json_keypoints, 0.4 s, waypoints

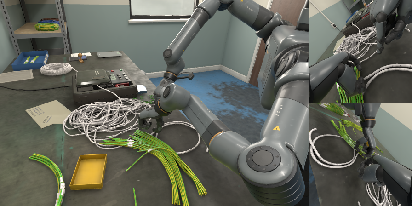R 498 62 41, 1 5 -100, 23 97 5, 0, tips 35 77 94, 29 107 123, 6 41 65, -13 37 59. L 495 214 20, -1 0 -100, -99 12 1, 7, tips 17 -30 108, 25 -62 109, 6 -44 75, -13 -41 67. Camera 243 784 501, 34 -80 -49, -92 -40 2
{"right": {"points": [496.8, 56.4, 161.1, 496.1, 52.6, 40.8, 500.7, 72.0, 41.8], "thumb": [35.0, 77.1, 94.3], "index": [29.1, 106.6, 123.2], "middle": [5.6, 40.5, 64.6], "ring": [-13.0, 37.1, 59.3]}, "left": {"points": [496.4, 214.8, 140.0, 481.8, 216.1, 20.1, 508.4, 212.9, 19.9], "thumb": [17.3, -29.9, 107.9], "index": [25.4, -62.5, 108.6], "middle": [5.6, -43.9, 75.0], "ring": [-13.1, -40.7, 66.7]}}

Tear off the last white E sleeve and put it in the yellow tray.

{"right": {"points": [496.6, 56.4, 161.3, 495.9, 52.6, 40.9, 500.5, 72.1, 42.0], "index": [29.8, 111.1, 120.6], "middle": [5.6, 40.7, 64.3], "ring": [-13.4, 37.2, 59.9]}, "left": {"points": [494.5, 215.4, 126.8, 481.1, 217.0, 6.8, 507.5, 213.7, 6.8], "thumb": [17.3, -29.8, 108.1], "index": [25.3, -62.8, 108.8], "middle": [5.6, -43.9, 74.2], "ring": [-13.0, -40.1, 66.6]}}
